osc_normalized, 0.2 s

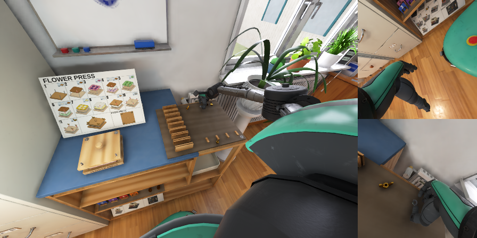R 569 -551 815, -1 -1 -100, 94 -35 -1, 15, tips 17 26 107, 17 69 108, 6 43 74, -10 40 66, -21 39 59. L 50 374 457, -34 19 -92, -94 -2 34, 96, tips 15 12 123, 21 -106 124, 4 -106 125, -13 -107 122, -28 -104 102. Base. Head -33 43. Camera 96 -45 1369, 58 -40 -71, -54 -84 3

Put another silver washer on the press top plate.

[0.001, 0.001, -0.031, 0.000, 0.000, 0.000, 0.68, 0.000, 0.000, 0.000, 0.000, 0.000, 0.000, 0.000, 0.000, 0.000, 0.000, 0.000, 0.000, 0.000, 0.000, 0.000, 0.000, 0.000, 0.000, 0.000, 0.000, 0.000, -1.00, 0.000, 0.000, 0.000, 0.000, 0.000, 0.000, 0.000, 0.000, 0.000, 0.000, 0.000, 0.000, 0.000, 0.000, 0.000, 0.000, 0.000, 0.000, 0.000, 0.000]
